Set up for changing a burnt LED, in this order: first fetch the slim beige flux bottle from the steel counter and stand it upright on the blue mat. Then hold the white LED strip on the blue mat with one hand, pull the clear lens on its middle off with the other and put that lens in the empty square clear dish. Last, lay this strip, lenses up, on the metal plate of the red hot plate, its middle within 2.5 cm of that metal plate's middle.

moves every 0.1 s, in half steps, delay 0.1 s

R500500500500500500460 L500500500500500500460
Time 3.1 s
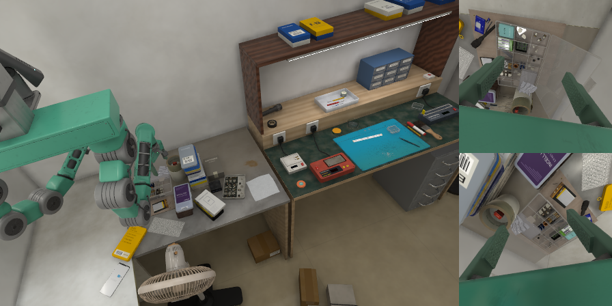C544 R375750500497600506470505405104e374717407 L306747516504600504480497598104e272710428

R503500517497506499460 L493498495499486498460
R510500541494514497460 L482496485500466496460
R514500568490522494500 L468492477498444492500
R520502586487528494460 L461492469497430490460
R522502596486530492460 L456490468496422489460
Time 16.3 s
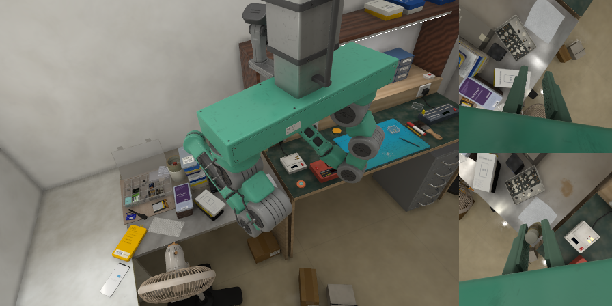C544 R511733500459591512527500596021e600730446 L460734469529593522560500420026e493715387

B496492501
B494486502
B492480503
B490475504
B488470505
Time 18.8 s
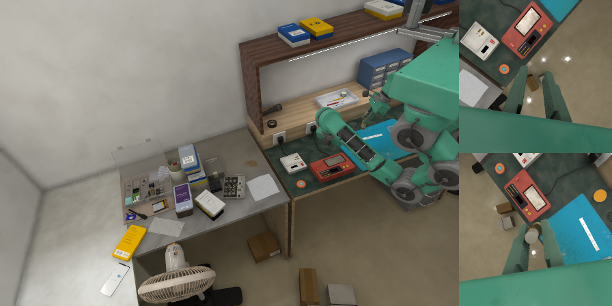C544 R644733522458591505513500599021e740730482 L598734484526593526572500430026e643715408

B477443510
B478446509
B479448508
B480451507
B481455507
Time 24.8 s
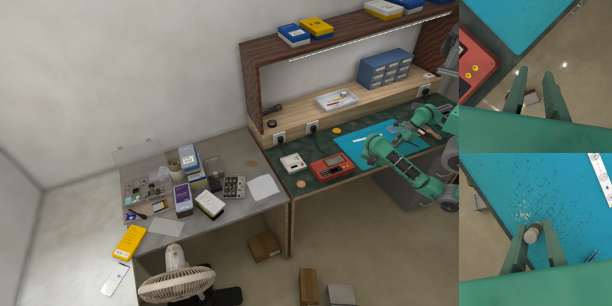C544 R697801537458591503506500600033e801784499 L652789496524593528576500435026e702770422

hold
hold
hold
R500474500 L503504526500506500500
R500446500e487504505 L508506553500514500500e468498521
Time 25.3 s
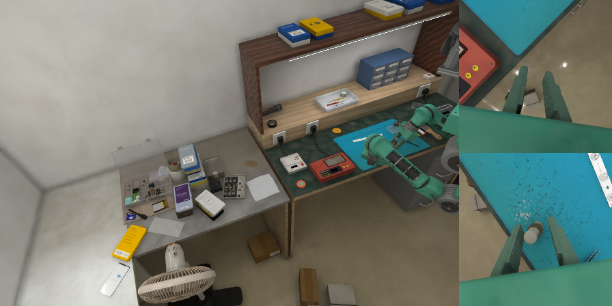C544 R697800537458591502506500600042e800785499 L653790497525593528575500434026e701770423

R499420503 L509508578500522500500
R497412506 L511510591500524500500
R486422527499496498500 L513514597500526500500
R472444551499490498500 L514512599502526499500
R462478573500486500500 L512512600503526501500
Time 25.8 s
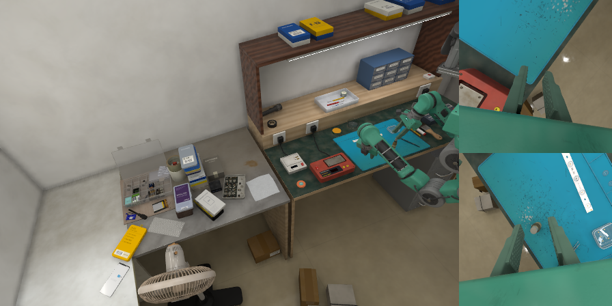C544 R695780543458591501503500600042e785783507 L656793520530593521559499419026e688771436

R457506581500486500486 L512512600503526501500
R457532581500486500500 L515512600502526499500
R458546575500484500500 L514512599502526499500
R463558571500484500500 L514512599502526499500
R467560563501486502500 L511512598501526502500
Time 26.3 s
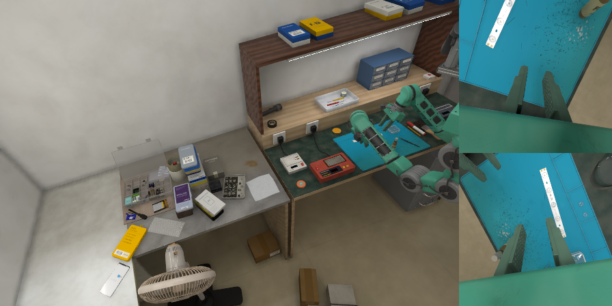C544 R684788563459591495489501599028e771783517 L660796546535593513538499407026e679768458

R474554550501490502500 L512512595501526502500
R480542537501492502500 L512512592502524499500
R489522520 L508510577502520499500
L506506557503516501500
L504504530
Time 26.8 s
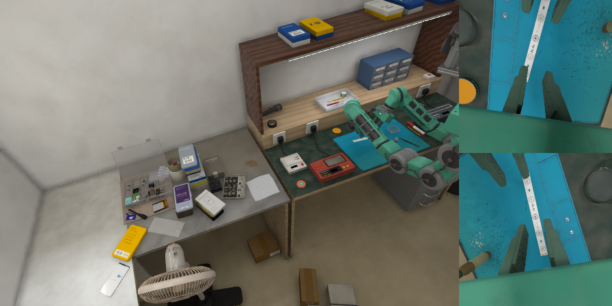C544 R680797572458591493483500599028e768783520 L663799567537593506518499402026e674760477

R501502497
L500502500
L498500501500500500500
L498500501
hold
